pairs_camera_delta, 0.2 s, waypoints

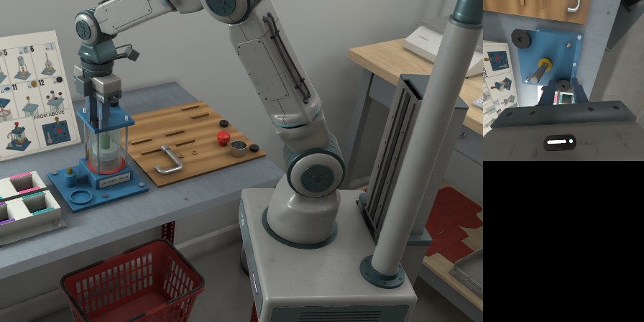R -323 -93 1352, -12 83 55, 72 45 -52, 32. Base. Camera 1750, 12 -83 -55

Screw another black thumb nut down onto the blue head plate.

position x=+0 y=+0 z=+0 rotation rx=+3.5 ry=-25.3 rz=-16.8 grip=+1 | base forward=+0 left=+0 turn_left=+0.0
